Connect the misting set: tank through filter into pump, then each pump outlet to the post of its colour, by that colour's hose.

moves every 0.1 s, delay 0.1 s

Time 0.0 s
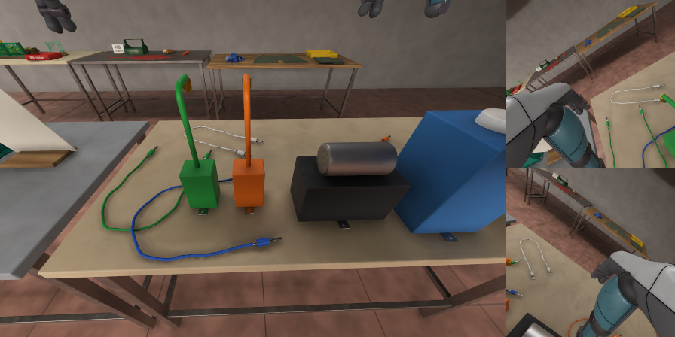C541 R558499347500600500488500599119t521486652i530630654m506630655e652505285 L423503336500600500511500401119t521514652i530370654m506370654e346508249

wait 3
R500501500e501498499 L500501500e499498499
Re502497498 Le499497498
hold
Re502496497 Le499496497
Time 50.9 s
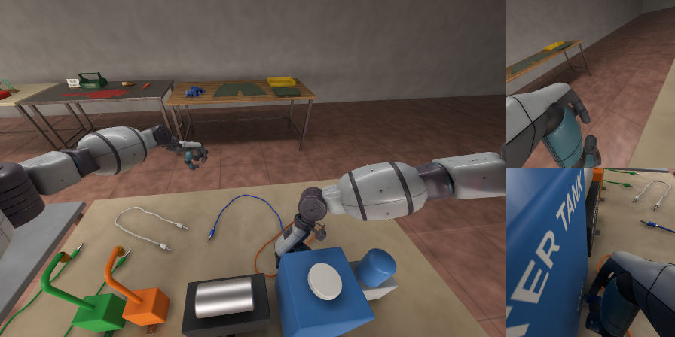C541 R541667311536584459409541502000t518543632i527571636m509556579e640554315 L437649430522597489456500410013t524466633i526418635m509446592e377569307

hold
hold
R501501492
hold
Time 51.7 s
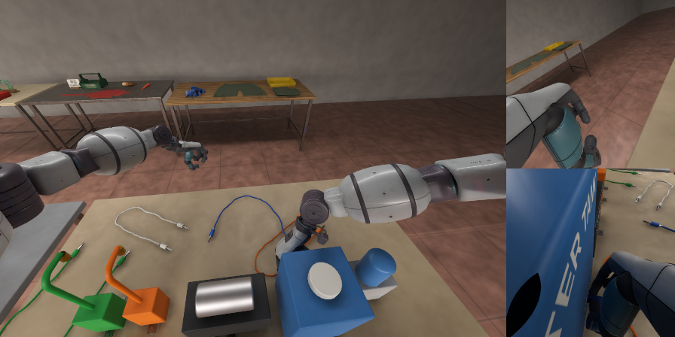C541 R541667310536584459409541502000t519543632i527570636m509556579e641554314 L437648430522597489456500410013t524466633i526418635m509446592e377569308

R499501503
R499501503
hold
hold
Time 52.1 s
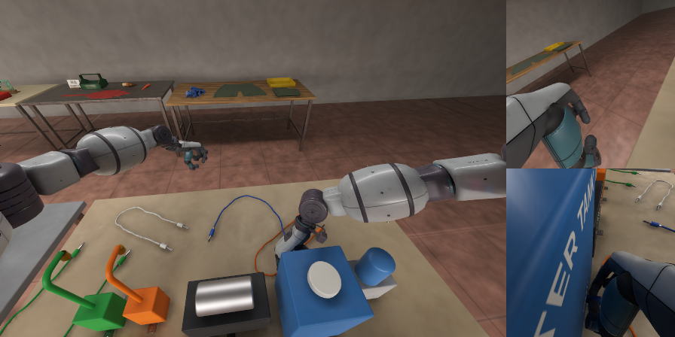C541 R541667311536584459409541502000t520542632i528570636m509556579e641554316 L437648430522597490456500410013t524466633i526418635m509446592e377569309

R499500502t505518491i503482489
R498499502t502506498i501494497
R498499501t500499500i499500500
Ri499501500
R499499501t500499500
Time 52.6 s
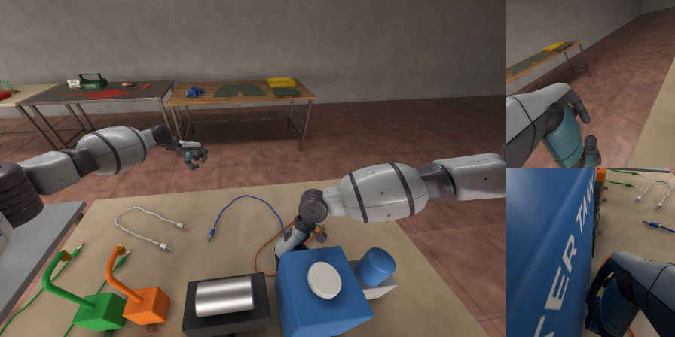C541 R541667310536584459409541502002t520541633i527571636m509556579e641554315 L437648430522597490456500410013t524466633i526418635m509446592e377569308

R499499500i500501499
Rt500498499i500503499
Rt502494499i499509499m500499504
Rt504493500i499508500m500498508
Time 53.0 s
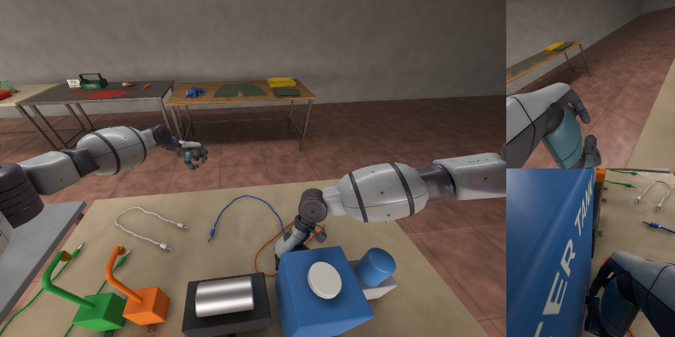C541 R541667310536584459409541502005t520539633i527573635m509556579e641554315 L437648430522597490456500410013t524466633i526418635m509446592e377569308

Rt503496500m500498509
R500498501t502498501i499503500m500499509
R496492504t501501501m500500506
R490485507m500501504
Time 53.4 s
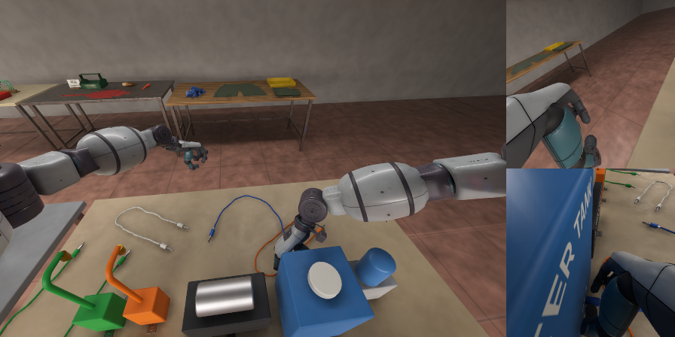C541 R540666311536584459409541502013t523534633i526581635m509554590e641554315 L437648430522597490456500410013t524466633i526418635m509446592e377569308

R482481513500501501500m500501502
R474482518500502503500e486493513
R465486523500503505500e481496517
R459491527501504506500e478502519
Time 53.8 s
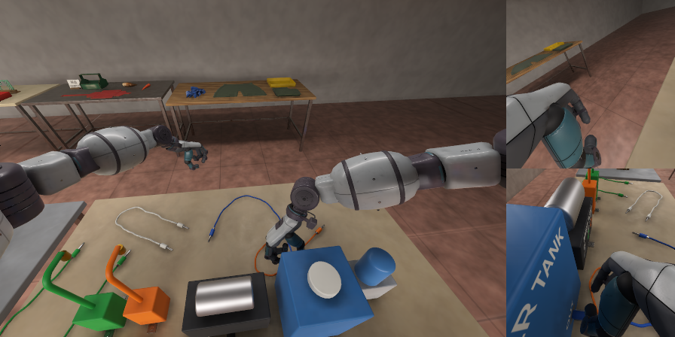C541 R531659317533585459408538504013t524535634i526581635m509555592e637551319 L437648430522597490456500410013t524466633i526418635m509446592e377569309

R455495528501505507500e476507519
R454498528501505508500e475509518
R453499529501505509500e474511517
R453502529501505508500e473514517
